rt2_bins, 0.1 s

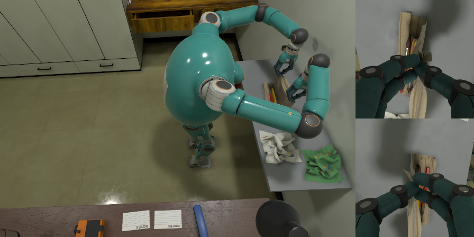R 435 -126 1008, 0 0 -100, -100 0 0, 0, tips 0 -4 142, 12 6 145, -12 5 145. L 432 67 988, 0 -2 -100, 100 1 0, 0, tips 0 9 145, 12 -2 145, -12 -3 147. Base. Camera -124 -741 1840, -3 53 -85, 100 -2 -5

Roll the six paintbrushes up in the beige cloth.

0 125 128 127 128 128 128 255 128 128 128 128 128 128 128 128 128 125 128 127 128 128 126 254 128 128 128 128 128 128 128 128 128 128 128 128
